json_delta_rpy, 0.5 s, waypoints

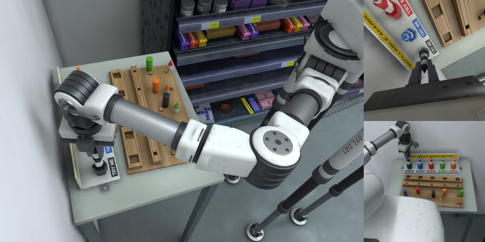R 825 20 117, -1 1 -100, -95 32 1, 16. Base. Camera 787 392 776, -25 -52 -82, -95 28 11

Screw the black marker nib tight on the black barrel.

{"arm": {"position": {"x": 0.0, "y": 0.2, "z": 0.0}, "rotation": {"roll": -0.3, "pitch": -0.1, "yaw": -62.1}, "grip": 0.08}}
